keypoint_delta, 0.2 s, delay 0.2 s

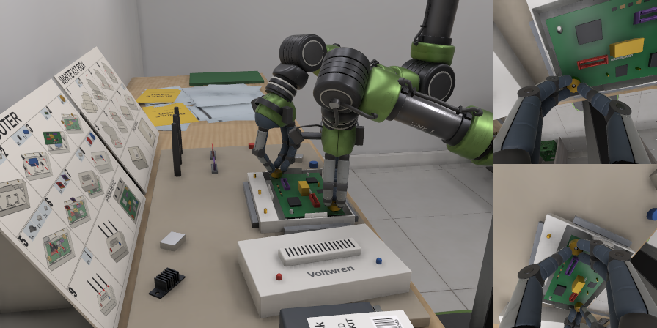R 58 366 897, 2 100 1, 82 -2 57, 8, tips 0 -13 145, 12 12 146, -12 12 146. L 156 370 750, 0 100 -2, 21 2 98, 8, tips 0 12 145, 12 -13 146, -12 -14 147. Base. Camera 435, -1 38 93, 100 1 0

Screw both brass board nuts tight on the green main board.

R503494498513501486480501517t500499501i500504502m500502502 L496493499481501500527501499t500503502i500501500m500504500 B500500500
